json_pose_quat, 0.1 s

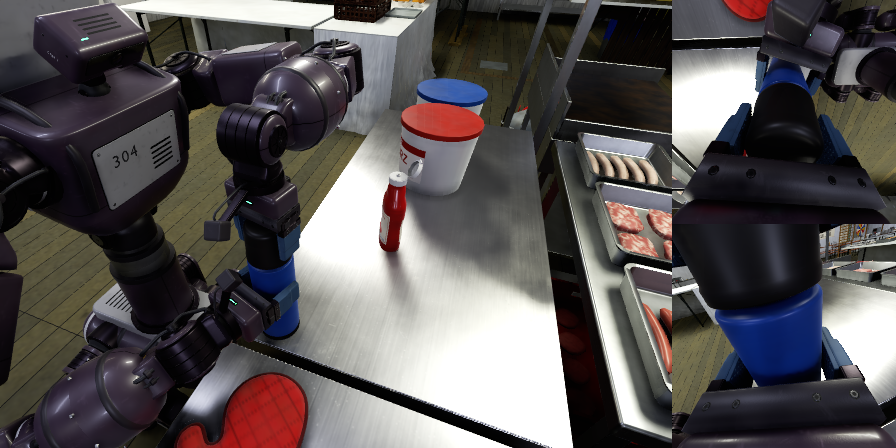R 508 -99 129, 31 95 0, 95 -31 0, 74. L 507 -99 232, 1 0 -100, -98 21 -1, 73. Camera 745 -447 606, -26 72 -65, 94 35 2
{"right": {"position": [0.508, -0.099, 0.129], "rotation": [0.414, -0.574, -0.416, -0.572], "gripper": 0.074}, "left": {"position": [0.507, -0.099, 0.232], "rotation": [0.002, -0.627, 0.779, -0.004], "gripper": 0.073}}

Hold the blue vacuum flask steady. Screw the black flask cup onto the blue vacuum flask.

{"right": {"rotation": [0.415, -0.574, -0.415, -0.571], "gripper": 0.064}, "left": {"position": [0.506, -0.099, 0.230], "rotation": [0.002, -0.628, 0.778, -0.004], "gripper": 0.063}}
